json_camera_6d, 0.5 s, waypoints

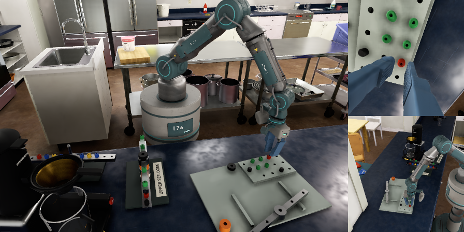R 416 148 1019, 1 85 52, -29 -49 82, 23. Base. Camera 720, -1 -86 -52
{"arm": {"position": [0.416, 0.148, 1.019], "rotation": [-0.956, 0.159, -0.247, -0.294, -0.494, 0.818], "gripper": 0.023}, "base": [0.000, 0.000, 0.000]}

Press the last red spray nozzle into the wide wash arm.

{"arm": {"position": [0.415, 0.165, 1.030], "rotation": [-0.956, 0.165, -0.244, -0.294, -0.493, 0.819], "gripper": 0.023}, "base": [0.000, 0.000, 0.000]}
